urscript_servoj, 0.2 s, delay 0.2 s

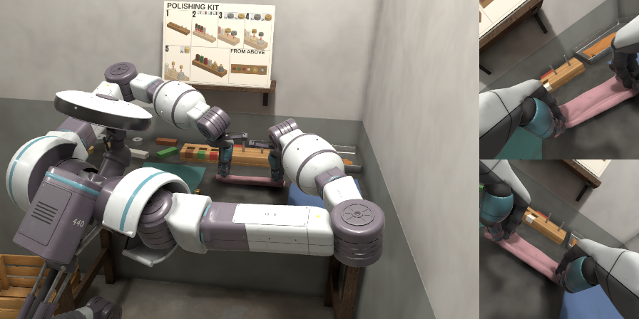R joints -24 104 80 128 82 -61 32, 671 -271 863, 5 2 -100, 91 41 6, 0, tips 23 66 149, 29 83 153, 6 75 154. L joints 153 17 -93 121 79 -105 125, 622 -91 862, 0 0 -100, -91 -42 0, 0, tips 21 -49 153, 29 -64 154, 6 -60 154. Torso joints 167. Base. Camera -586 -866 1582, 78 46 -43, 52 -85 3
servoj([-0.4224, 1.8091, 1.3890, 2.2414, 1.4300, -1.0668, 0.5594]) # right
rq_move(255) # right
set_thumb([0.023, 0.066, 0.149]) # right
set_index([0.029, 0.083, 0.153]) # right
set_middle([0.006, 0.075, 0.154]) # right
servoj([2.6658, 0.2921, -1.6279, 2.1097, 1.3748, -1.8349, 2.1873]) # left
rq_move(255) # left
set_thumb([0.021, -0.049, 0.153]) # left
set_index([0.029, -0.064, 0.154]) # left
set_middle([0.006, -0.060, 0.154]) # left
set_torso([0.167])
set_base([0.000, 0.000, 0.0000])

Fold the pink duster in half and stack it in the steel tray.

servoj([-0.3822, 1.8208, 1.4022, 2.2251, 1.4760, -1.0994, 0.5475]) # right
set_thumb([0.023, 0.075, 0.145]) # right
set_index([0.029, 0.076, 0.151]) # right
set_middle([0.006, 0.070, 0.152]) # right
servoj([2.6876, 0.2978, -1.5942, 2.0949, 1.4024, -1.8503, 2.1533]) # left
set_thumb([0.023, -0.070, 0.145]) # left
set_index([0.029, -0.051, 0.149]) # left
set_middle([0.007, -0.055, 0.151]) # left
